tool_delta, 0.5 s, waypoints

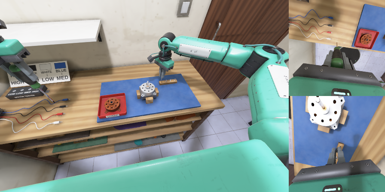R 112 437 537, 0 100 1, -61 0 80, 8. L -418 249 293, 0 100 0, 99 0 16, 29. Base. Head -10 50. Camera 551, 0 77 64, 100 0 0

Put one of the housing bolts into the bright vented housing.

R548470476500501397492 L500500500500500500471 B500500500
